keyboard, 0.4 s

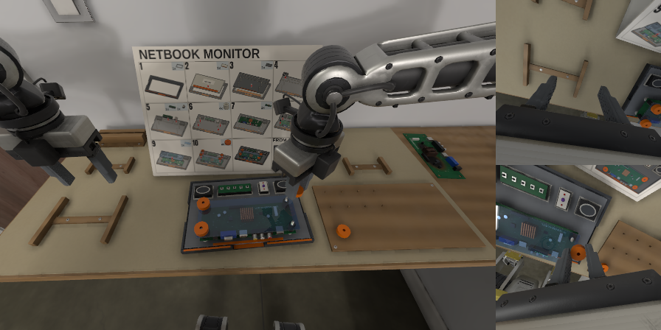R 96 309 227, 0 100 0, 78 0 63, 24. L -305 291 240, 0 100 0, 100 0 8, 70. Base. Head 4 47. Camera 1255, 0 73 68, 100 0 0

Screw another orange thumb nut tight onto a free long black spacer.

R> a12 f6 w2 q5 x10
